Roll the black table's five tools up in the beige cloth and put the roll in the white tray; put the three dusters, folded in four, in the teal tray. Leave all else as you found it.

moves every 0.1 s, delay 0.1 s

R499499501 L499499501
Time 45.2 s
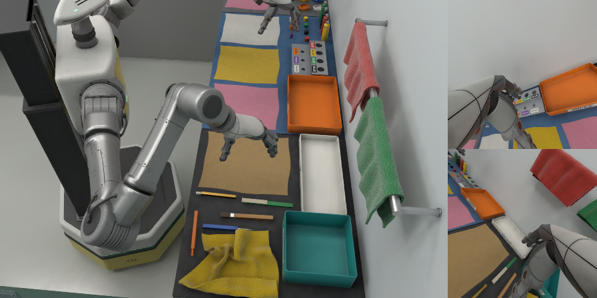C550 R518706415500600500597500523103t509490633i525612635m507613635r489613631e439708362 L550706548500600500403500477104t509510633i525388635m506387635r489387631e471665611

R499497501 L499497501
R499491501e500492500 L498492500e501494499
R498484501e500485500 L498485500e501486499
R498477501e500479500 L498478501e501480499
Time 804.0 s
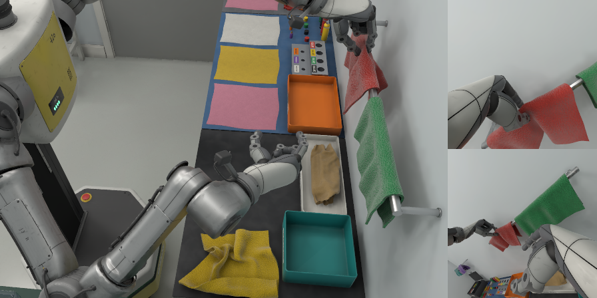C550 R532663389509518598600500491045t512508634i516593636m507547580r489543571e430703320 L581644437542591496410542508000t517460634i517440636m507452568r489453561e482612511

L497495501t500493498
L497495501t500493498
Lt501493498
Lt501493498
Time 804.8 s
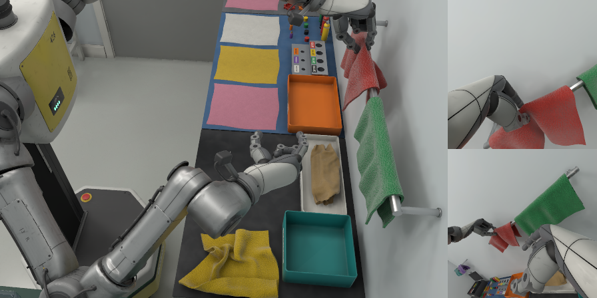C550 R532663389509518598600500491045t512508634i516593636m507547580r489543571e430703320 L580642437542591496410542508000t517460634i517440635m507452568r489453561e482611512

Lt501493498
Lt501493498
Lt501493498
Lt501493498
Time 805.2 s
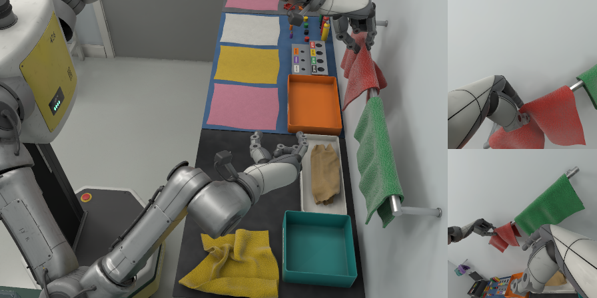C550 R532663389509518598600500491045t512508634i516593636m507547580r489543571e430703320 L580642437542591496410542508000t517460634i517440635m507452568r489453561e482611512

Lt501493498
Lt501493498
Lt501493498
Lt501490497i502512496
L498497501t501484494i503517493
L498494501t501484494
L498490502t501484494i503517493
L497486502t501484494
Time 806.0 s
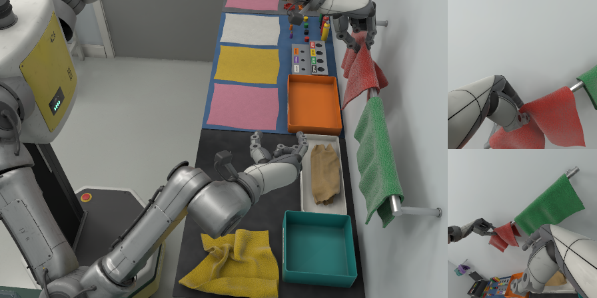C550 R532663389509518598600500491045t512508634i516593636m507547580r489543571e430703320 L580641437542591496410542508000t517460634i518441635m507452568r489453561e482610511

L497482502t501484494
L497481502t501484494
L497482501t501484494
L497481501t501484494
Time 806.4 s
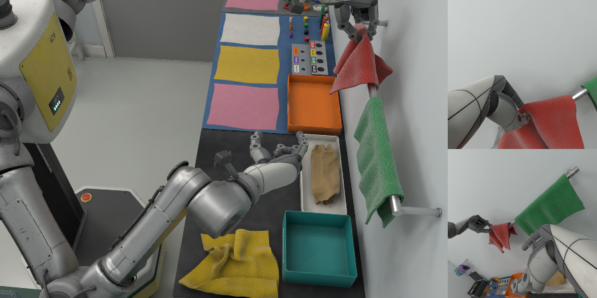C550 R532663389509517598600500491045t512508634i516593636m507547580r489543571e430703320 L580634437542591496410542508000t517460634i518441635m507452568r489453561e481608510

L497480501t501484494
L496480502500500499500t501484494
L494481503500500498500t501484494
L492481503500500497500t501484494
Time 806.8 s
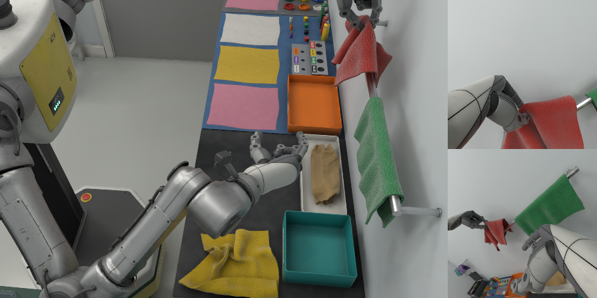C550 R532663389509517598600500491045t512508634i516593636m507547580r489543571e430703320 L579626437543590496410543508000t517460634i518441635m507452568r489453561e479604510

L491480502499500497500t501484494
L491480502499500497500t501484494
L491480502t501484494
L490481502500500498500t501484494
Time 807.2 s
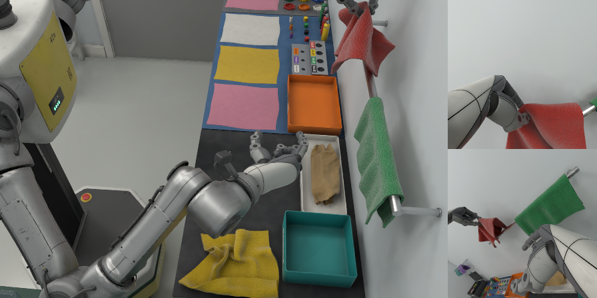C550 R532663389509517598600500491045t512508634i516593636m507547580r489543571e430703320 L576618438546588496412547508000t517460634i518441635m507452568r489453561e477600511

L489483502500500498500t501484494
L488486502t501484495
L485491502500500501500t501484495
L482497503500500502500t501484494
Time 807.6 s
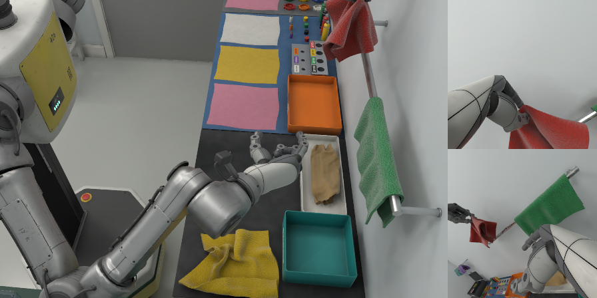C550 R532663389509517598600500491045t512508634i516593636m507547580r489543571e430703320 L572612438548588496413548508000t517460634i518441635m507452568r489453561e475597513

L480501503500500504500t501484494
L479503503501500505500t501484494
L479503503501500505500t501484494
L479503502500500505500t501484494
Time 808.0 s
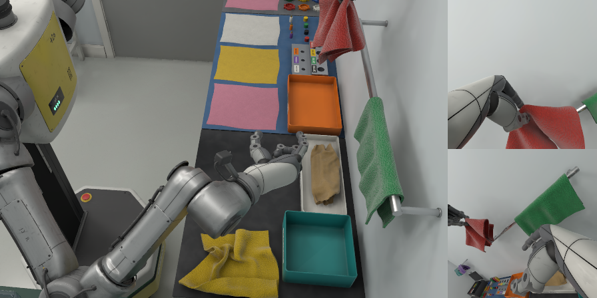C550 R532663389509518598600500491045t512508634i516593636m507547580r489543571e430703320 L564613439543590496410544508000t517460634i517441635m507452568r489453561e473595517

L479504502500500506500t501484494
L479506502501500506500t501484494
L479509503501500507500t501484494
L479512503501500508500t501484494
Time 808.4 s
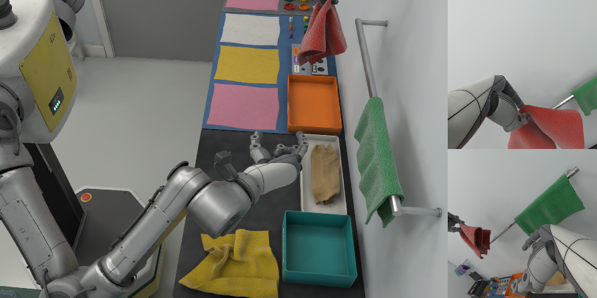C550 R532663389509517598600500491045t512508634i516593636m507547580r489543571e430703320 L555616439536593497407537508000t517460634i518441635m507452568r489453561e472594520

L480515502501500508500t501484494
L480516502500500509500t501484494
L480516502500500509500t501484494
L480515502501500509500t501484494
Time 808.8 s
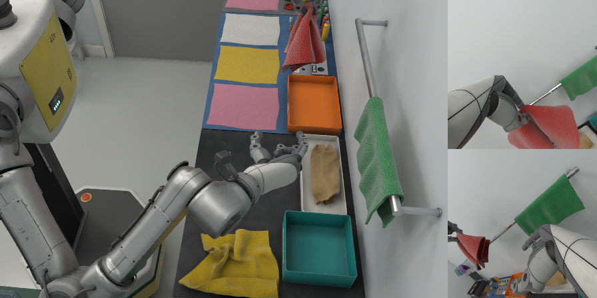C550 R532663389509517598600500491045t512508634i516593636m507547580r489543571e430703320 L546623440525597497404525509000t517460634i518441635m507452568r489453561e472595522

L481514502501500508500t501484494
L484512502501500507500t501484494
L489508502t502484494
L494504502500500503500t502484494
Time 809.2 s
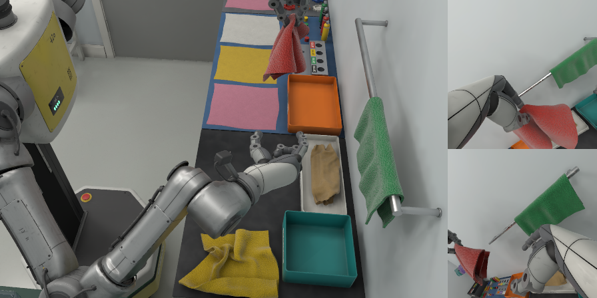C550 R532663389509517598600500491045t512508634i516593636m507547580r489543571e430703320 L539629440515599499402515509000t517460634i518441635m507452568r489453561e473596523

Lt502484494
L498500501t502483494
Lt502483494
Lt502483494
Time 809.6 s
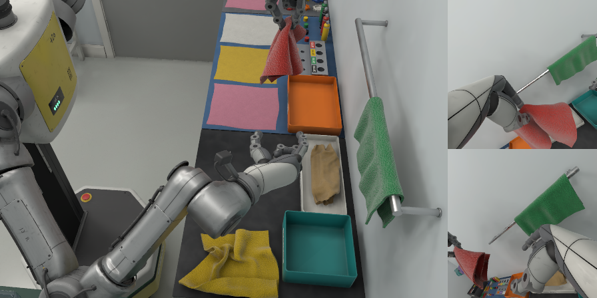C550 R532663389509518598600500491045t512508634i516593636m507547580r489543571e430703320 L538630440513599499401513509000t517461634i518441635m507452568r489453561e473596523

Lt502484494
Lt502484494
Lt502483494
Lt502483494
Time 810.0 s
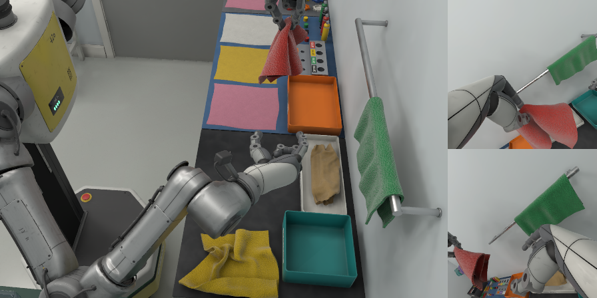C550 R532663389509518598600500491045t512508634i516593636m507547580r489543571e430703320 L538630440513599499401513509000t517461634i518441635m507452568r489453561e473596523

Lt502483494
Lt502484494
Lt502484494
Lt502483494
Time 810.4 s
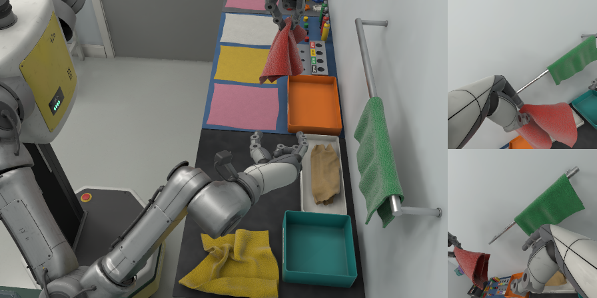C550 R532663389509518598600500491045t512508634i516593636m507547580r489543571e430703320 L538630440513599499401513509000t517461634i518441635m507452568r489453561e473596523

Lt502483494
Lt502483494
Lt502484494
Lt502484494
Lt502483494
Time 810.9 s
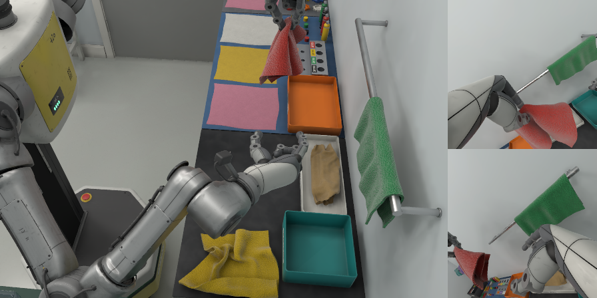C550 R532663389509518598600500491045t512508634i516593636m507547580r489543571e430703320 L538630440513599499401513509000t517461634i518441635m507452568r489453561e473596523

Lt502483494
Lt502483494
Lt502484494
Lt502484494
Rt500501500i500499500 Lt502483494
R499499503501499500500t501504500i500496500 Lt502483494
R498499505503499501500t501507500i500492500 Lt502483494
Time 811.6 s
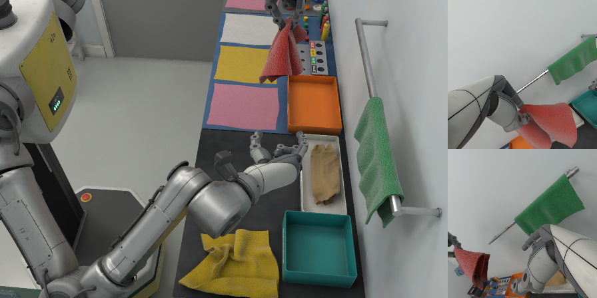C550 R532663389509517598600500491045t512509634i516593636m507547580r489543571e430703321 L538630440513599499401513509000t517461634i518441635m507452568r489453561e473596523

R498500509507498503500t502510500i500490500 Lt502484494
R497502514510497505500t502510500i500490499 Lt502484494
R496503517512496507500t500502500i500497500 Lt502483494
R496503519513495508500t500496500i500499500 Lt502483494
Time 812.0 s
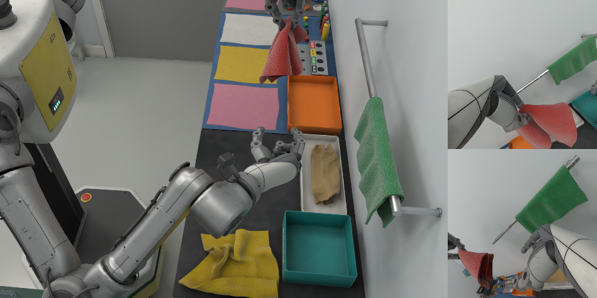C550 R532663394504506600600507495028t513519634i516581635m507547580r489543571e431707324 L538630440513599499401513509000t517461634i518441635m507452568r489453561e473596523

R496503519514495508500t500498500i500499500 Lt502483494
R496503519515496508500t500502500 Lt502484494
R496503519514496507500t501505500i500498500 Lt502484494
R496503520514495507500t500501500i499500500 Lt502483494
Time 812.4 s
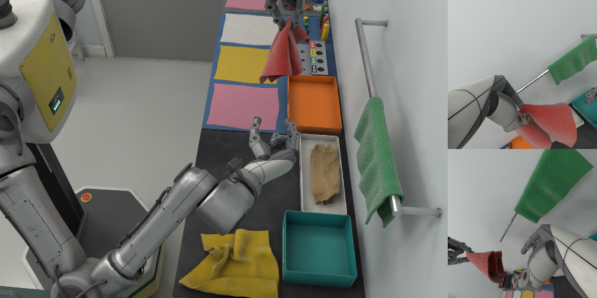C550 R530664400499488599598517503030t513517634i516581635m507547580r489543571e431712329 L538630440513599499401513509000t517461634i518441635m507452568r489453561e473596523

R496503520514495508500t500505499i500494499r500500499 Lt502483494
R496503520514495508500t500501500i500499500r500500501 Lt502483494
R496502520513496507500t500501500i500498500r500500501 Lt502484494
R496501519511497506500t500506500i501495500m500501499r500500499 Lt502484494
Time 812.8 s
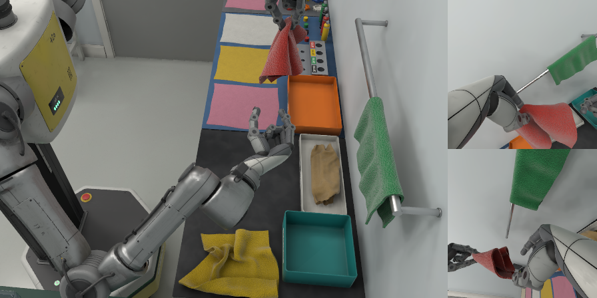C550 R529664409494465593595527516025t514521634i516578635m507546580r489543571e431720338 L538630440513599499401513509000t517461634i518441635m507452568r489453561e473596523

R496498517508498504500t500501500i500501500m500501501r500500499 Lt502483494
R497495514505498502500 Lt502483494
R498494513m500500501r500500501 Lt502483494
R498493513500500500500 Lt502484494
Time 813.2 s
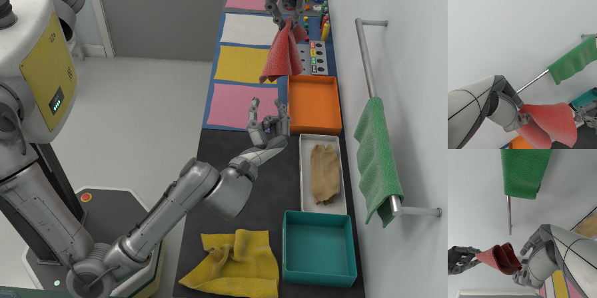C550 R528663415493455589593530523024t514523634i517579635m507547580r489543571e432722343 L538630440513599499401513509000t517461634i518441635m507452568r489453561e473596523

R498492513 Lt502484494
R498492512 Lt502483494
R499493511 Lt502483494
R499493510 Lt502483494
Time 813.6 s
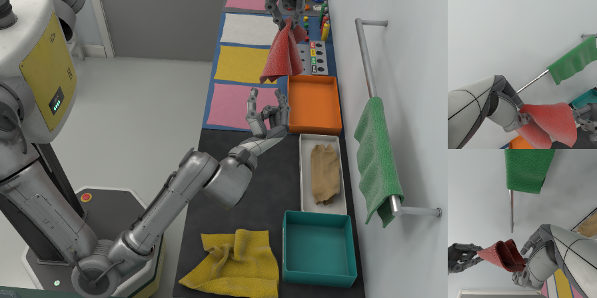C550 R528661420493455589593530522025t514522634i516579635m507547580r489543572e435722344 L538630440513599499401513509000t517461634i518441635m507452568r489453561e473596523

R498495508 Lt502484494
R498497505 Lt502484494
Lt502483494
Lt502483494
